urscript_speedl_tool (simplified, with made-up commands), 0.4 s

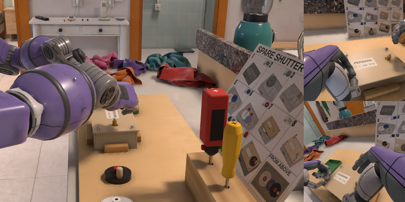R -97 313 850, -41 62 67, 86 0 52, 61, tips 15 9 124, 21 84 125, 4 85 125, -12 85 122. L -150 379 991, 11 82 -56, -98 0 -19, 0, tips 17 -35 106, 19 -54 108, 6 -44 68, -10 -41 60. Base. Camera 445, 1 33 94, 100 -3 0

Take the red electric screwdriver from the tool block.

right: speedl(in_tool([0.000, 0.000, 0.000, 0.00, 0.00, 0.00]), a=5)
right: rq_move(94)
right: set_thumb([0.000, 0.000, 0.000])
right: set_index([0.000, 0.000, 0.000])
right: set_middle([0.000, 0.000, 0.000])
right: set_ring([0.000, 0.000, 0.000])
left: speedl(in_tool([-0.003, 0.000, 0.006, 0.00, 0.00, 0.00]), a=5)
left: rq_move(253)
left: set_thumb([-0.001, 0.008, 0.001])
left: set_index([-0.002, -0.012, 0.004])
left: set_middle([0.000, 0.000, 0.000])
left: set_ring([0.000, 0.000, 0.000])
set_base([0.000, 0.000, 0.000])
